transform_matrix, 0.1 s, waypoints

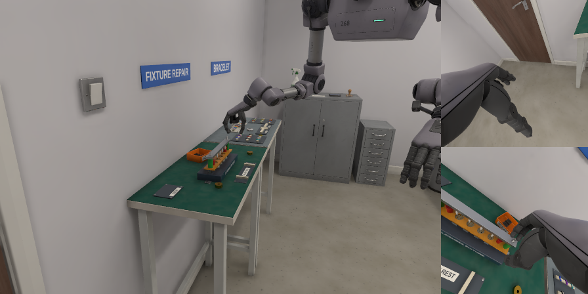R 324 -394 151, 1 0 -100, 57 -82 1, 41, tips 15 19 125, 23 75 126, 5 75 125, -11 40 66, -27 38 60. L 381 348 206, 0 0 -100, -100 0 0, 96, tips 15 12 123, 26 -105 124, 5 -106 125, -16 -106 122, -40 -102 103. Base. Camera 1158 557 476, -59 -75 -30, -79 62 1
right matrix: 0.823 0.568 0.006 0.324 0.568 -0.823 -0.003 -0.394 0.003 0.006 -1.000 0.151; gripper: 0.041; thumb: 0.015 0.019 0.125; index: 0.023 0.075 0.126; middle: 0.005 0.075 0.125; ring: -0.011 0.040 0.066; little: -0.027 0.038 0.060
left matrix: 0.000 -1.000 -0.001 0.381 -1.000 0.000 -0.001 0.348 0.001 0.001 -1.000 0.206; gripper: 0.096; thumb: 0.015 0.012 0.123; index: 0.026 -0.105 0.124; middle: 0.005 -0.106 0.125; ring: -0.016 -0.106 0.122; little: -0.040 -0.102 0.103
base: 0.000 0.000 0.000

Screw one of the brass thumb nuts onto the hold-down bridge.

right matrix: 0.824 0.567 0.008 0.297 0.567 -0.823 -0.007 -0.402 0.003 0.010 -1.000 0.151; gripper: 0.042; middle: 0.005 0.076 0.125; ring: -0.012 0.040 0.065
left matrix: 0.000 -1.000 0.000 0.381 -1.000 0.000 0.001 0.348 -0.001 0.000 -1.000 0.206
base: 0.001 0.000 0.000
